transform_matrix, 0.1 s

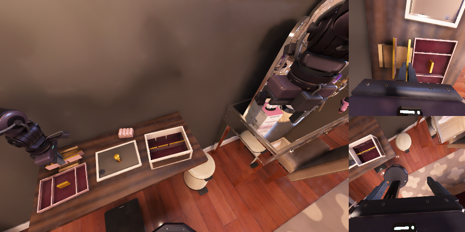R 402 -240 1252, 3 -2 -100, 1 -100 2, 110. L 421 510 929, 1 1 -100, -90 -45 -1, 4. Base. Head 0 47. Camera 157 25 1534, 66 -1 -75, 0 -100 2
right matrix: 1.000 0.015 0.025 0.402 0.015 -1.000 -0.017 -0.240 0.025 0.017 -1.000 1.252; gripper: 0.110
left matrix: 0.446 -0.895 0.006 0.421 -0.895 -0.446 0.005 0.510 -0.002 -0.008 -1.000 0.929; gripper: 0.004
base: 0.000 0.000 0.000
head: -0.001 0.828

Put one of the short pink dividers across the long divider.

right matrix: 1.000 0.014 0.026 0.402 0.015 -1.000 -0.018 -0.240 0.026 0.018 -1.000 1.251
left matrix: 0.523 -0.852 -0.001 0.422 -0.852 -0.523 0.007 0.499 -0.006 -0.003 -1.000 0.970; gripper: 0.000
